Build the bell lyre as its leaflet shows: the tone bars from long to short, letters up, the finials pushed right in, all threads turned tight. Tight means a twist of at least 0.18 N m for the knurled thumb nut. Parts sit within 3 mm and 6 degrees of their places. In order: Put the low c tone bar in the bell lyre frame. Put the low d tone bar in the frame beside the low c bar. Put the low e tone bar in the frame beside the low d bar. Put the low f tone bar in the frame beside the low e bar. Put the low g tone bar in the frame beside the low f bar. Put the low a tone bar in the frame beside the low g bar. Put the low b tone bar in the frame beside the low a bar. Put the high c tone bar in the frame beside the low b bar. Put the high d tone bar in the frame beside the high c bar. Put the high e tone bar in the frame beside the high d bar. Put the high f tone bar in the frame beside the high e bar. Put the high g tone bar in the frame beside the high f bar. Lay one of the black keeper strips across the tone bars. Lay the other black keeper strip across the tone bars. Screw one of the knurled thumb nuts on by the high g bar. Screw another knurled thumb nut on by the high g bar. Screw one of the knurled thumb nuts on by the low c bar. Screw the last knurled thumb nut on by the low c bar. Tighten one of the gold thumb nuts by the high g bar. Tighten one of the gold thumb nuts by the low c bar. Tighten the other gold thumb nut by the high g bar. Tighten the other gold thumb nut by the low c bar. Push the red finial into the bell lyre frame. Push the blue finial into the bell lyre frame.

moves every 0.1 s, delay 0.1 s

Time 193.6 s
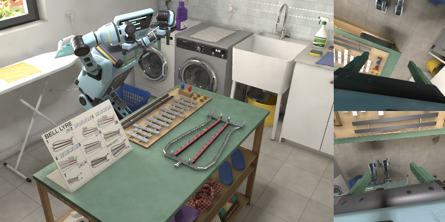C530 R438707761500600499453499412110e367672738 L489704822500600500547500588110e499686888

hold
R500497500 L500497500
R499490500e500493498 L499490500e497489502
R499482501e500485498 L498482501e495480503
R499476501500500499500e500481499 L498475501500500499500e495476502
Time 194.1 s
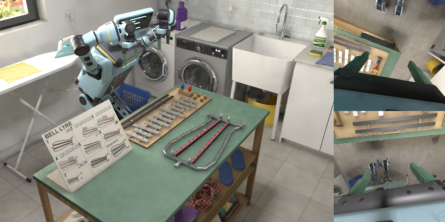C530 R438703761500600499453499412110e367671738 L489701822500600500547500588110e499685888

R499473501e501480501 L500473500e494477499
R500475500e501479502 L501475500e495478500
R501479499e501479502 L501479500e496479501
R501480499e500480501 L501480500e497480501
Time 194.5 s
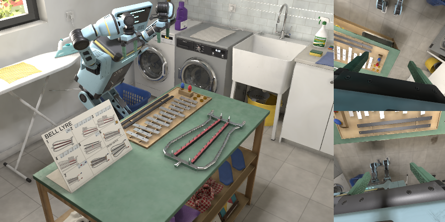C530 R437692762501600499453499412110e367662738 L489690822501600500547499588110e496674888

R500483500e500481500 L501483499e498481501
R501490500e500484499 L501490499e500485502
R501497499500500501500e502492498 L501497499500500501500e501493502
hold
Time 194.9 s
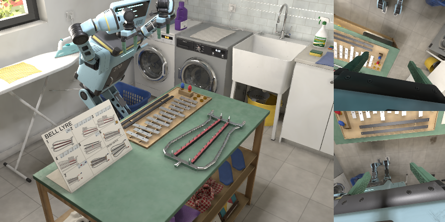C530 R438686762500600499453499412110e367654738 L489684822501600500547499588110e495666889

hold
R500499500
hold
hold
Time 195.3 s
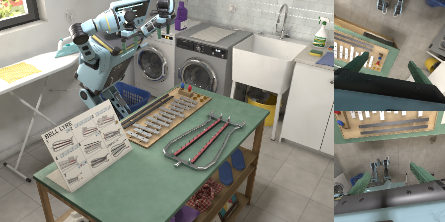C530 R438687761500600499453499412110e368654738 L489684822500600500547500588110e495666889

B501498498
L500500500 B504495495
B506492492
B508489490
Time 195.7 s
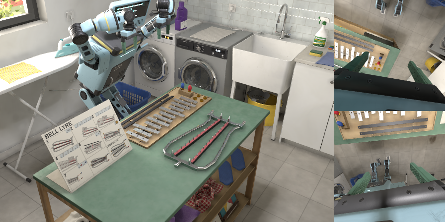C530 R437686759500600499452499412110e367654736 L489684819500600500548500588110e496666885

B509486487
B511483484
B513481481
B515478479
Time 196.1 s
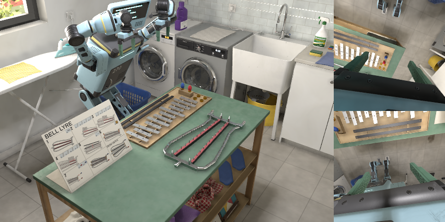C530 R434686750500600499449499414110e363654731 L488684807500600500551500586110e497666876

B517475477
B518473475
B519471472
B520469470
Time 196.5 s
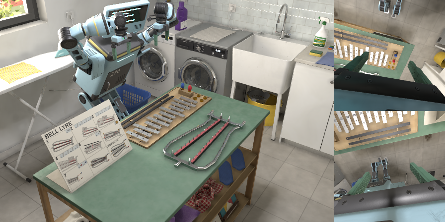C530 R427687733500600499443499418110e356654720 L486684787500600500558500582110e500666855

B522467469
B523466468
B524464466
B525463464
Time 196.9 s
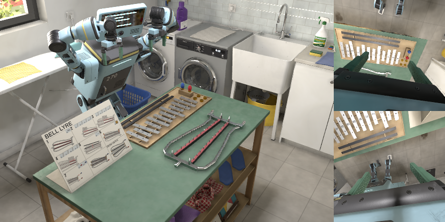C530 R417687712499600499435499424110e345654707 L480684760500600500565500576110e501666828

B525462464
B525461463
B526460462
B527459462
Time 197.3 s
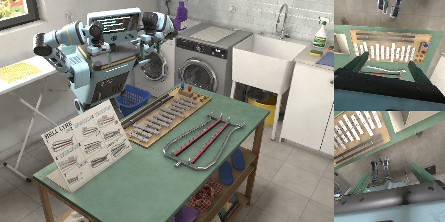C530 R400686687499600499426499433110e326654689 L469684726500600500574500567110e497666787

B527459462
B527459462
B526460462
B526460462
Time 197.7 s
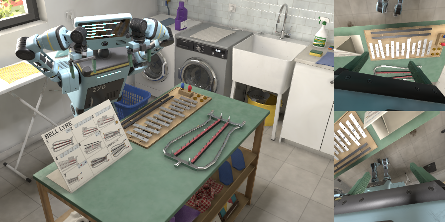C530 R381687665499600499419499442110e308654676 L454684696500600500582500558110e490666753

B525461463
B525462464
B524463465
B523465466
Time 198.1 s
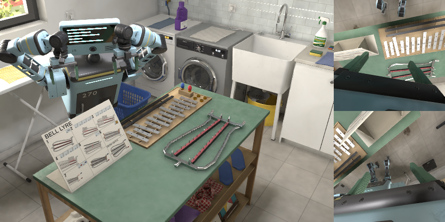C530 R364687649499600499413499450110e295654668 L440684673500600500587500550110e482666730

B522466468
B522468470
B520470472
B519472473
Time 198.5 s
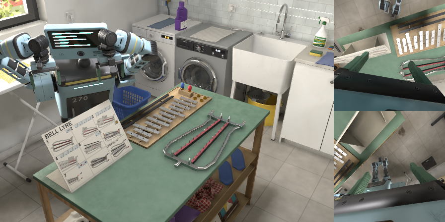C530 R344687633499600499408499460110e274654658 L421684649500600500592500540110e468666698

B517474475
B516477477
B514479480
B513482483
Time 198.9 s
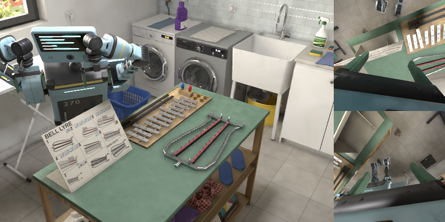C530 R329687624499600499406499466110e262654654 L408684634500600500594500534110e458666680

B511485486
B508488488
B506490490
B505493493
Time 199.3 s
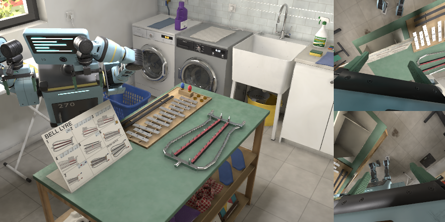C530 R321687620499600500405499470110e255654652 L400684627500600500595500530110e452666671

B503496496
hold
hold
hold
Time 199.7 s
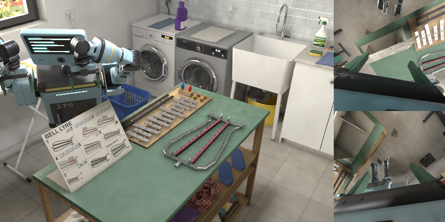C530 R320687619499600500404499470110e254654652 L399684626500600500596500529110e451666669

L500500500
hold
hold
hold
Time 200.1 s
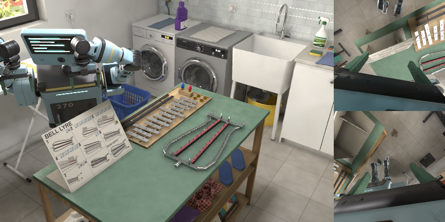C530 R320687619499600499404499470110e254654652 L399684625500600500596500529110e451666669

L507504502
L516510504500499500500
L529517506500491500500
L539522507500481500500
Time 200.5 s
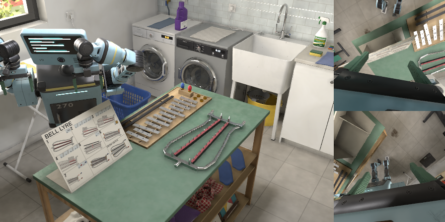C530 R320687619499600499404499470110e254654652 L404687627500600500595500531110e454667670

L545525509500471500500e539513524
L546526510500465500500e537512528
L546526510500462500500e534513529
L545526510500461500500e531514530
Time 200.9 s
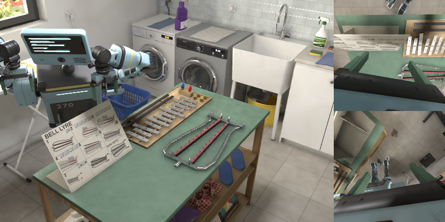C530 R320687619499600499404499470110e254654652 L423698631500600500571500570110e470673679

L546526511500461500500
L545526513500461500500
L544526515500461500500
L543526517500461500500e522518534
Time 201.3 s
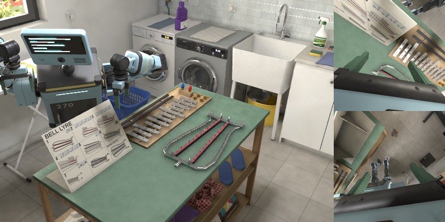C530 R320687619499600500404499470110e254654652 L443710636500600500520500598110e483680693

L542526520500461500500e520519536
L541526524500461500500e519522539
L538526527500461500500e517529535
L536525530500461500500
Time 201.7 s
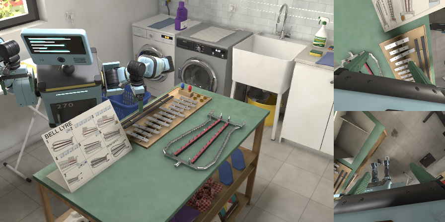C530 R320687619499600499404499470110e254654652 L461722646500600500462500592110e493689709

L533524534501461500500
L530522537500462500500
L528520541500462500500
L527516541501463500500
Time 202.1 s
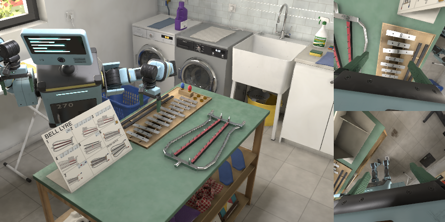C530 R320687619499600500404499470110e254654652 L474732661499600499417500556110e498703727

L521511533501470500500
L513506524500479499500
L509504519500484499500
L510503518501485500500
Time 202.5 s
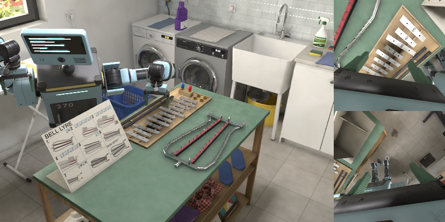C530 R320687619499600499404499470110e254654652 L482737675500600499402500518110e497714742

Re500500500 L511504522501482501500e494506523
Re500500500 L516504533500474500500e488503537
Re500500500 L521504548500463500500e480500553
L524500557500456500500e472494561
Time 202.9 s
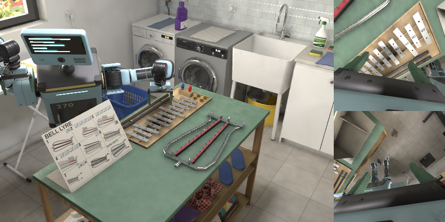C530 R320687619499600500404499470110e254654652 L487738685499600500401499488110e494718751

L521497555500460500500e467482557
L518496550500469500500e464477550
L517496547501478500500e462473544
L514497537501489500500e468476532
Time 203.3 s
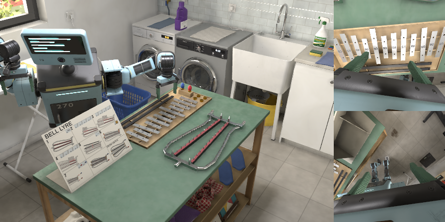C530 R320687619499600500404499470110e254654652 L497737712499600500424499435110e476709780

L510498526500497499500e477484520
L505499513e489493508
L502500504500500500500
hold
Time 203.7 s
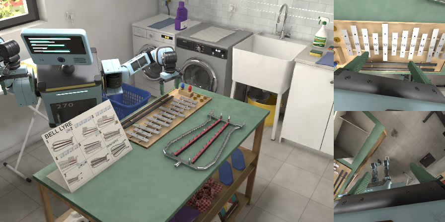C530 R320687619499600500404499470110e254654652 L499736719500600500426500433110e470705786

hold
L500511501500498500460e495494503
L502524502500496500460e491490505
L503536504501494500460
